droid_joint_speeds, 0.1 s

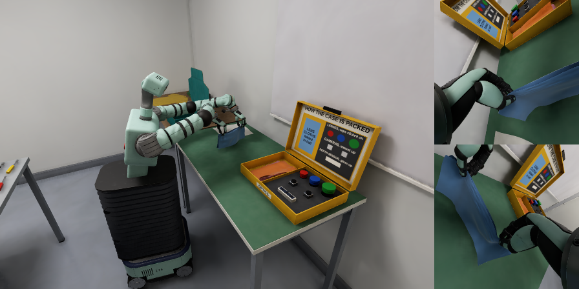R joints 121 9 -86 67 -150 130 -103, 536 101 926, 0 0 -100, 71 -70 0, 0, tips 13 37 102, 18 48 105, 4 47 104. L joints 87 50 -49 68 108 -79 9, 691 172 928, 1 1 -100, -70 71 0, 1, tips 14 -34 103, 18 -47 105, 4 -48 104. Torso joints 152. Base. Camera 197 -1221 1556, 20 87 -46, 97 -24 -4

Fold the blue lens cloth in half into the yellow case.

[-0.05, 0.08, 0.02, 0.06, 0.00, -0.04, 0.01, 1.00, 0.000, 0.000, 0.000, 0.000, 0.000, 0.000, 0.000, 0.000, 0.000, 0.05, -0.10, -0.03, -0.12, -0.03, -0.01, -0.01, 1.00, 0.000, 0.000, 0.000, 0.000, 0.000, 0.000, 0.000, 0.000, 0.000, 0.000, 0.035, -0.047, -0.07]
